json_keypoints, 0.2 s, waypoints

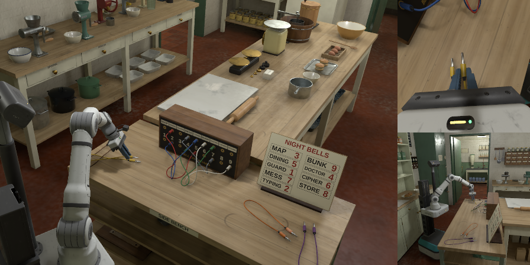R 500 402 66, 37 -36 -85, -69 -72 0, 13. Base. Camera -282 -1109 1297, 53 65 -54, 80 -60 6
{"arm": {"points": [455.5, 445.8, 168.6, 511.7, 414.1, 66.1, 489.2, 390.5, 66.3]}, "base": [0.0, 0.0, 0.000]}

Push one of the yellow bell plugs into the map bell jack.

{"arm": {"points": [446.3, 453.4, 223.9, 507.6, 418.1, 126.4, 495.3, 402.3, 126.5]}}
